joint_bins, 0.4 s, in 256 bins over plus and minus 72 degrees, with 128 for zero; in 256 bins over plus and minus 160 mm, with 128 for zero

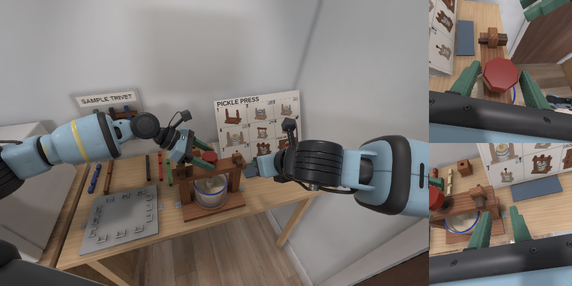R joints 109 33 -95 117 -134 63 67, 531 -37 230, 63 34 -70, 48 -88 0, 30. L joints 93 51 -80 101 113 -43 137, 530 118 212, 19 -79 -58, -97 -23 0, 64. Torso joints 464. Base. Camera 160 19 592, 75 17 -64, 22 -98 0

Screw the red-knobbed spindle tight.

128 128 128 128 128 128 128 69 146 119 116 126 110 108 153 149 128 128 128 128
